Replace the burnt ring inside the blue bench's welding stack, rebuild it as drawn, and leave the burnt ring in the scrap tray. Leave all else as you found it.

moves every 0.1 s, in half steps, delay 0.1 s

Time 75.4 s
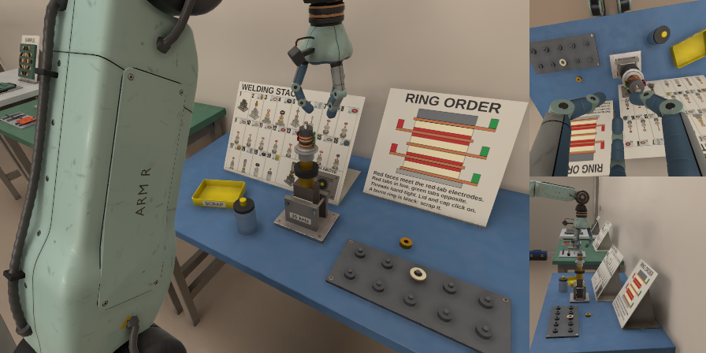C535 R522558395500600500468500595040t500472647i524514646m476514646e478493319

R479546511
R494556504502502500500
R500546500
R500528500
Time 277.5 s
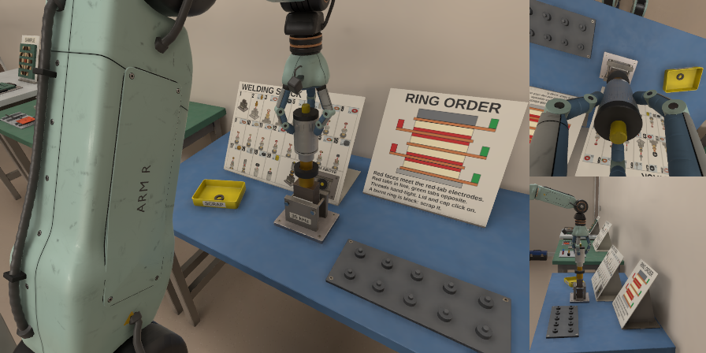C535 R516570398500600500450500587046t500469646i527517646m473515646e477493321

R500498500500606500500
R500498500500606500500
R498498500500606500500
R498498500500608500500
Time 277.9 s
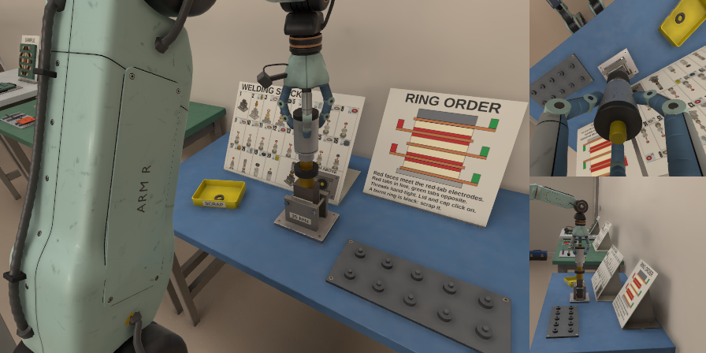C535 R516570398500600500518500598046t500469646i527517646m474515646e477493321

R500498500500608500500
R500498500500604498500
R500498500500606498500i464476475
R500498500500608500500
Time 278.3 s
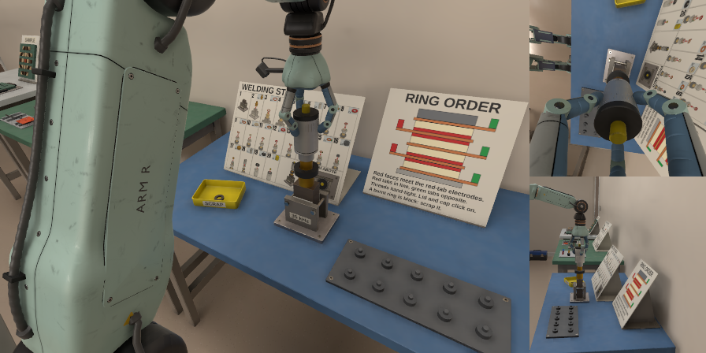C535 R516570398500600500584500555046t500469646i527517646m474515646e477493321

R500498500500608500500
R500498502500606500500
R500498502500608498500
R500498500500606498500
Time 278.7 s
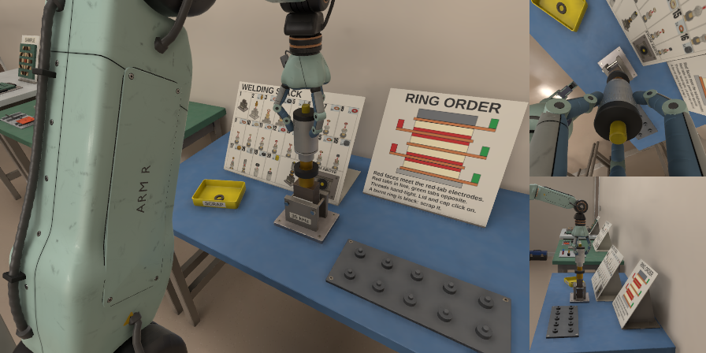C535 R516570398500600500594500467046t500469646i527516646m474515646e477493321

R500498500500606500500
R500498500500606500500
R500498500500606498500
R500498500500606498500
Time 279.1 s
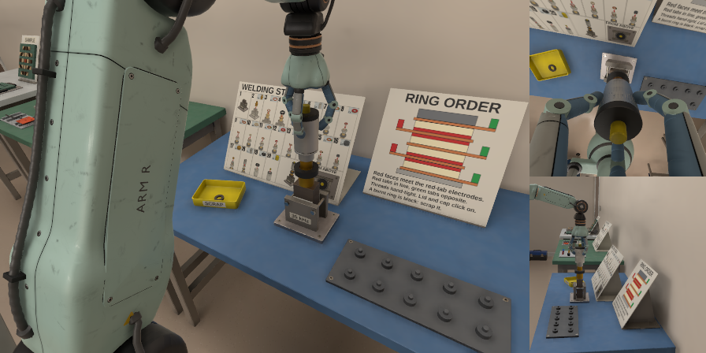C535 R515570398500600500550500413046t500469646i527516646m474515646e477493321

R502498500500596500500
R502498500500582500500
R500498500500556500500
R500498500500526500500i464475475m536478476
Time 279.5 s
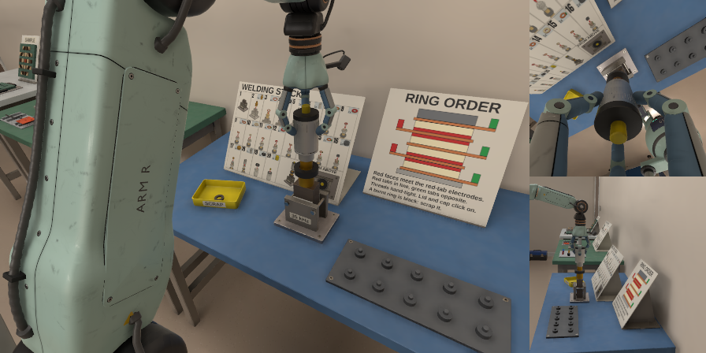C535 R515570398500600500485500401046t500469646i527516646m474515646e477493321

hold
hold
R502498500500496500500t500524490i471480484m528482484
R502498500500490500500t500509497i489493496m511494496
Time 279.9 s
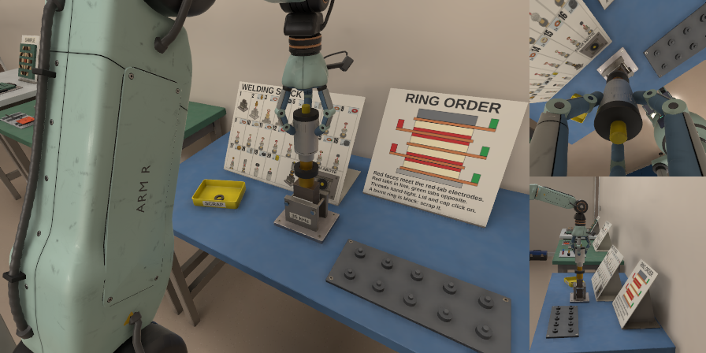C535 R515570398500600500479500402046t500469646i527516646m474515646e477493321

R500498500500470500500t500499500i501500500m500501500
R500498500500446500500t500497500i503501500m498502500
R500498500500422500500t500495500i504502500m497502500
R500500500500402500500t500494500i505502500m494504500
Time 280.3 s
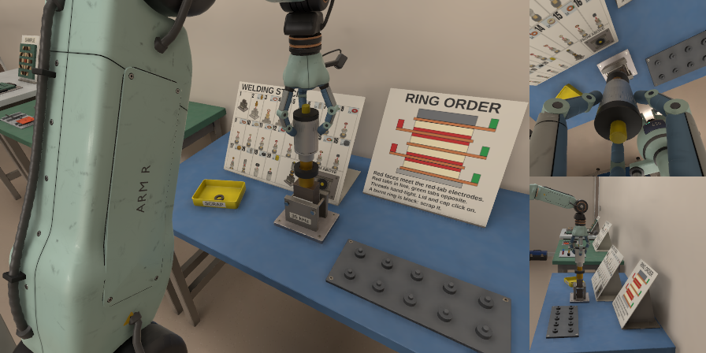C535 R516570398500600500509500400052t500466646i530518646m471517646e477493321

R500500500500396500500m494504500
R500500500500396500500m497502500
R500500500500396500500i501500500
R500500500500392500500
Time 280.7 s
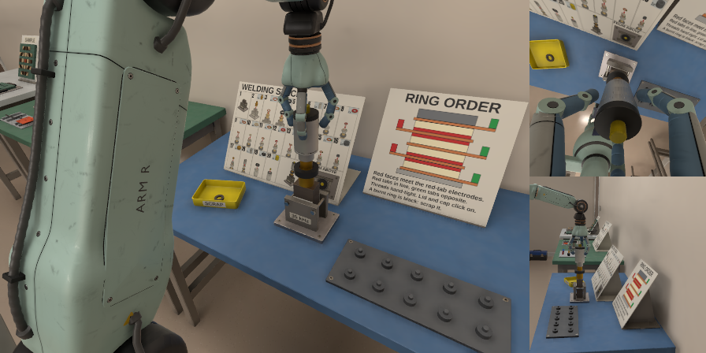C535 R516570398500600500577500437063t500461646i534520646m466520646e477493321

R500500500500394502500
R500500500498394502500
R500502500500394500500
R500502500500396500500
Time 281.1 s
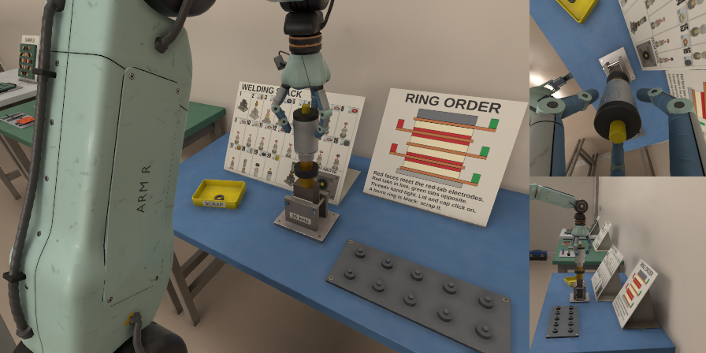C535 R516570398500600500599500512062t500461646i534519646m466520646e477493321

R500500498500394500500
R500500500500392500500
R500500500500392500500
R500500500498394500500
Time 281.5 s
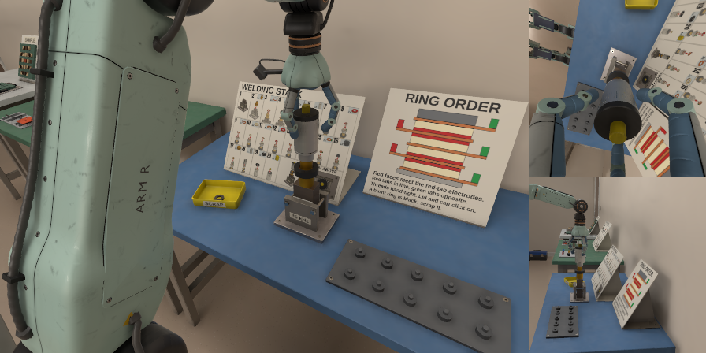C535 R516570398500600500559499581062t500461646i534519646m466520646e477493320

R500500500498394500500
R500500500500394502500
R500500500500396502500
R500500500500394500500
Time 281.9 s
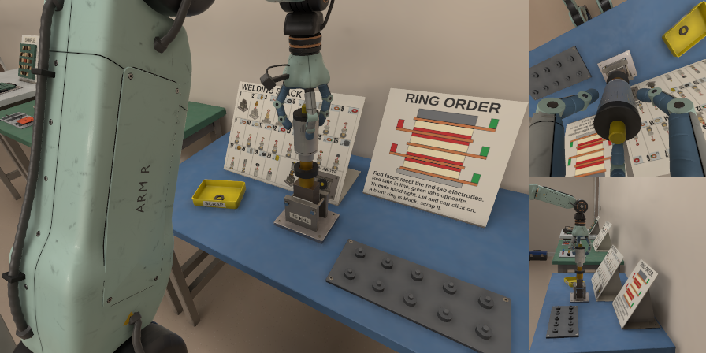C535 R516570398500600500472500596062t500461646i534519646m466520646e477493321

R500500500500396500500
R500500500500392500500
R500500500500392500500
R500500500500394500500
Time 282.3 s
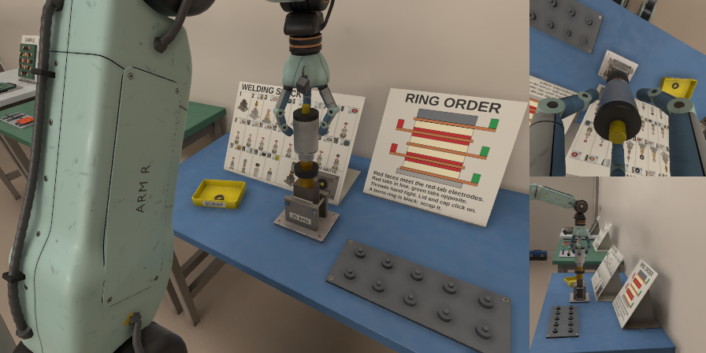C535 R516570398500600500416500554062t500461646i534519646m466520646e477493321

R500500500500396500500
R500500500500394500500
R500500500500392500500
R500500500500396500500
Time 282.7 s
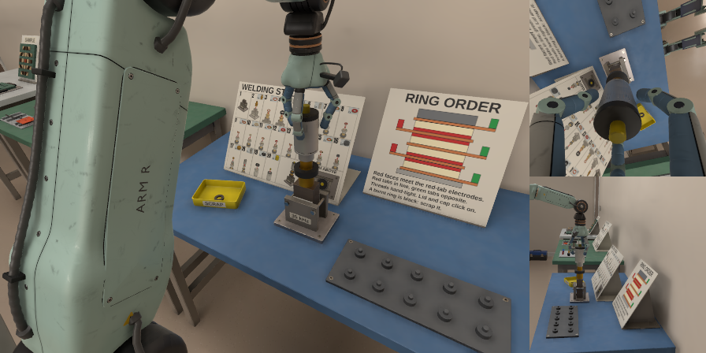C535 R516570398500600500403500478062t500461646i534519646m466520646e477493321

R500500500500410500500
R500500500500428500500
R500500500500458500500
hold
